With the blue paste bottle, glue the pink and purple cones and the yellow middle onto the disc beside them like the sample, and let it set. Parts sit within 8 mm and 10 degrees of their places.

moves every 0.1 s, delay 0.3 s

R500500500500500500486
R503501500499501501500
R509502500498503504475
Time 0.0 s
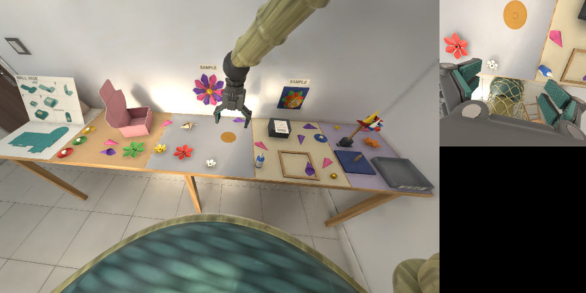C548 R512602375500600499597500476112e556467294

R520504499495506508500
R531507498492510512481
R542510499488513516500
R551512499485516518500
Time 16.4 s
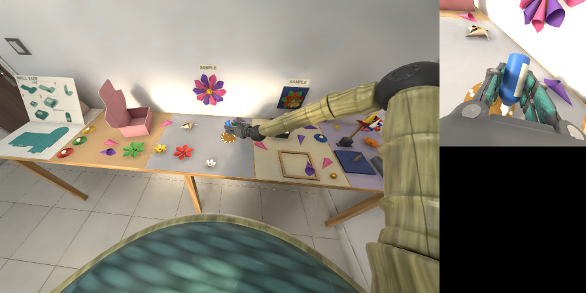C548 R514655426442544569576500564036e612543333

R499486475
R499490476
R499496486
R499498496500500500500
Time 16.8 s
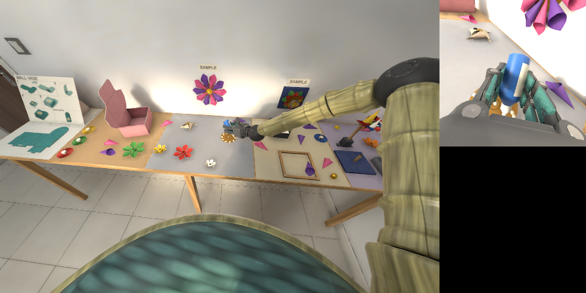C548 R512653424442544569577500564036e610539333

hold
hold
R501496498497500502500
R502491496494501504500
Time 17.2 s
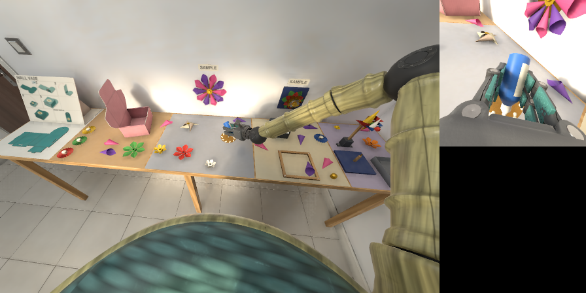C548 R512650418442544569577500564036e610534331

R505482492488501506500
R508474488482502508500
R512469483475504510500
R515469478470506510500
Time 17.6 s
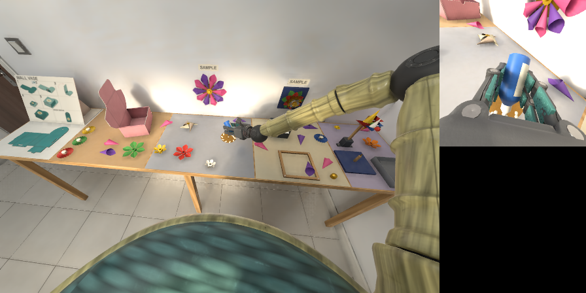C548 R513648416441546567577507563036e613533330

R517472475469507510500
R518477473468508511500
R519483472468508511500
R520486472468508511500
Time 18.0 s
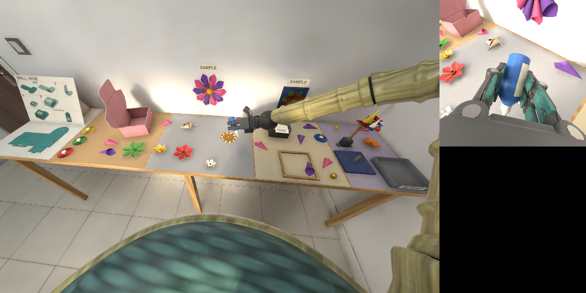C548 R518635409438560551578540548036e624525319

R519489472468509510500
R519492472468509509500
R519497472467509509500
R519499472467509509500
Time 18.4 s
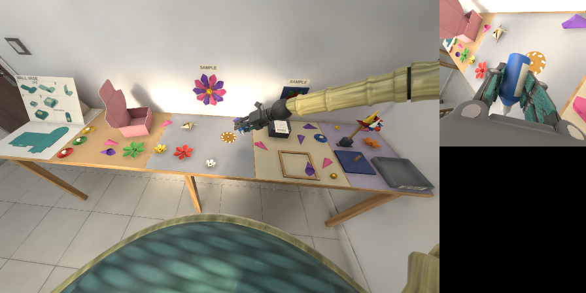C548 R527628396433569528574567512036e634520309

R519503473467509508500
R518506474467508506500
R517509474466508506500
R516512474466508505500
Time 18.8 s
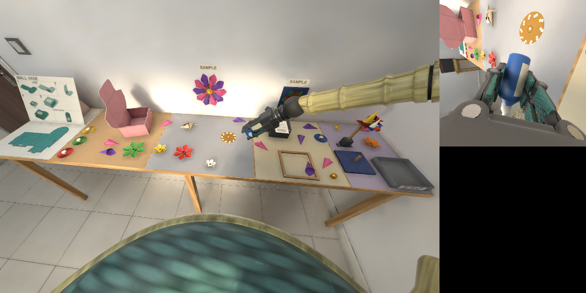C548 R535627384427568505563571468036e638519303

R516515475466507505500
R516517477466506504500
R514520479467505503500
R512523480470505503500
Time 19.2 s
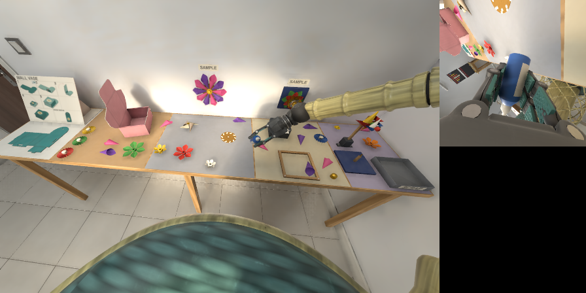C548 R543631373421558483552549430036e639520304

R510524484475504502500
R508524489481502501500
R504520494489501501500
R501514497
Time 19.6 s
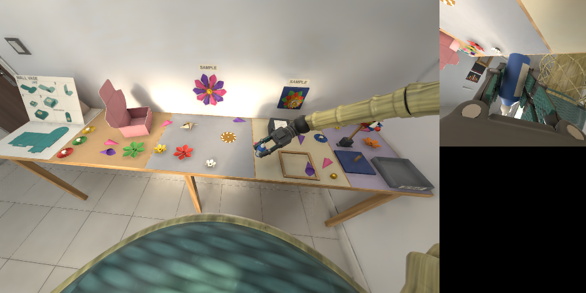C548 R549639364416542466543514411036e638527309

R500506499
R500501499500500499500
hold
hold
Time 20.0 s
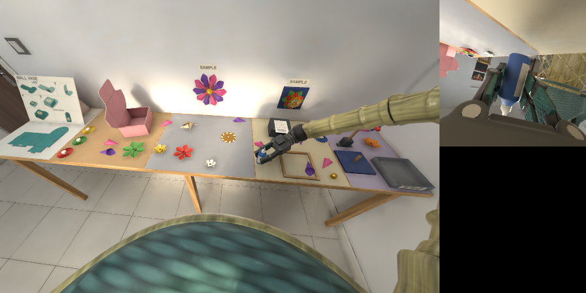C548 R551647362415536461542502409036e637535313

R500504500
R500508500
R499511501
R499511501
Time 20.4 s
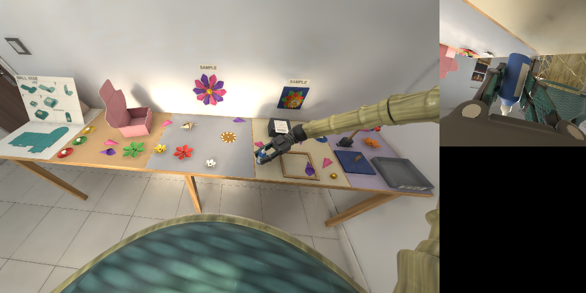C548 R551647362415537461542501409036e637535314

R500511500
R500511499
R500509499
R499506500
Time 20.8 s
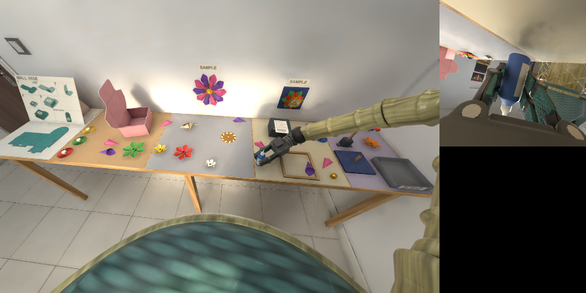C548 R551652362415536461542501409036e636538315

R499503501
hold
R500501500
R500500499500500500526
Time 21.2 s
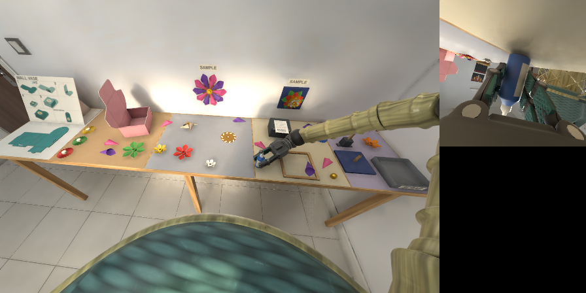C548 R550655362415536461542501409036e636541316

R500500500
hold
hold
hold
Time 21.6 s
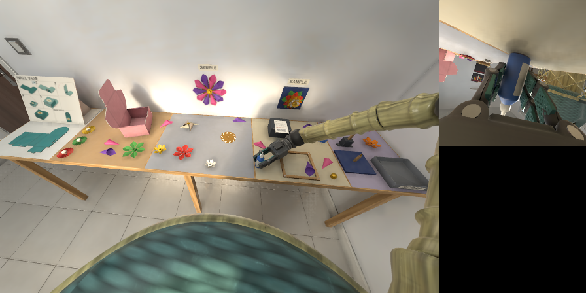C548 R551656362415536461542501409048e636541317

hold
R500498500
R502496501
R504493502
R506490502
R508486503500499500500
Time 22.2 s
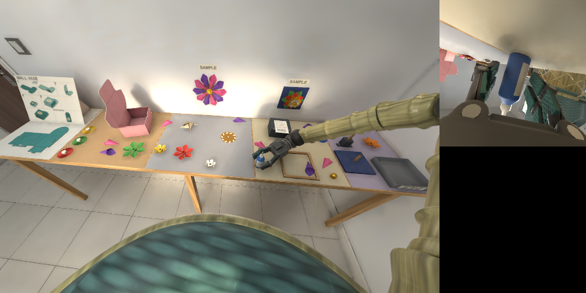C548 R551656362415536461542501409062e636541317

R510484503500499499500
R511484502501499498500
R511483501501499498500e505487490
R512481500501498497500
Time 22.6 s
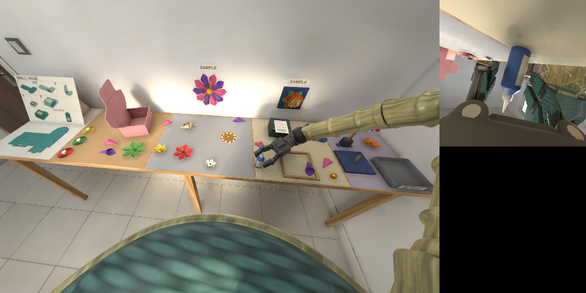C548 R553651363415536461542501409062e637538315

R514480499501497496500
R516477498502497495500
R519474496503495493500
R527468493504492489500
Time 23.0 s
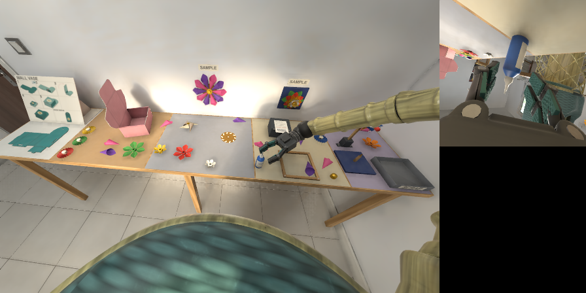C548 R559644364417540460544501410062e638532311

R534465490506489485500
R541470487510484482500
R545480486512480479500
R545494486513477478500e473459487
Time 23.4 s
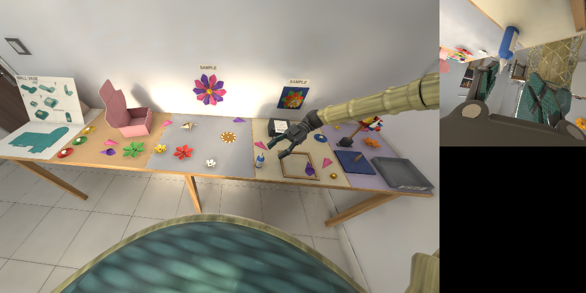C548 R568633362426551456550500414062e636518305

R543506487513476478500e473466492
R542515489513475478500e472472497
R542522491513475479500
R540531493513476482500
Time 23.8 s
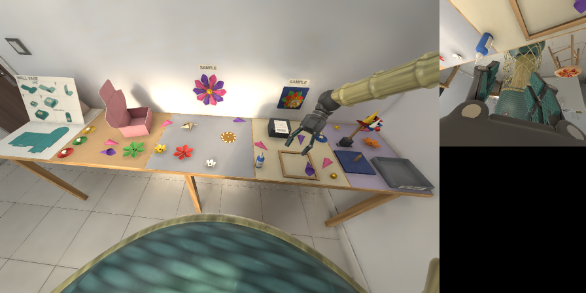C548 R587624357456576452571496430062e627498297

R537537496512478486500
R528536499508484491500e489505513
R518531500505490495500e495510513
R510523499503495497500e497508511
